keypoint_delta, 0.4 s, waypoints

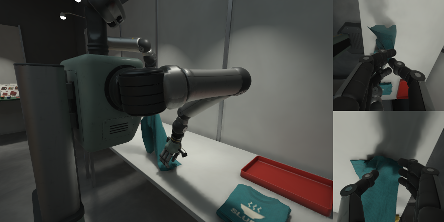R 23 471 816, -20 95 22, -74 -1 -67, 40, tips 0 -30 145, 23 28 146, 0 28 146, -23 28 146. L -82 134 995, 7 100 7, 74 -9 67, 0, tips 0 9 144, 23 6 144, 0 -9 148, -23 2 144. Base. Camera 533, 0 22 98, 100 -1 0

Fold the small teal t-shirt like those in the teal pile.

R499500497496499499503499505t500499500i500501500m500500500r500500500 L500500500t500489494i500501500m500512495r500500500 B500500500
